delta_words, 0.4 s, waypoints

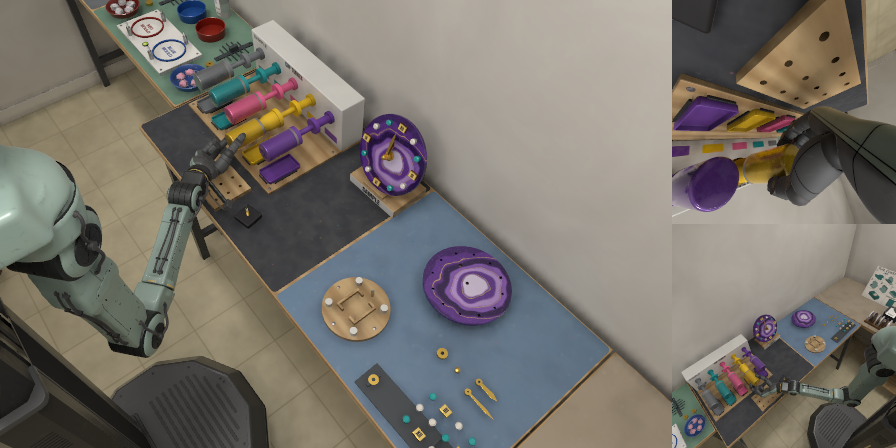R -262 1095 1040, 60 -22 77, -45 70 55, 46, tips 20 24 149, 32 90 150, 7 89 150, -13 52 68. Base. Camera 1210, 1 82 57, 100 -1 0

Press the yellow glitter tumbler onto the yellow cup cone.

R right 35 away 26 tipaway 0 close 14t504550480i496472493m500475491r500500500 B500500500
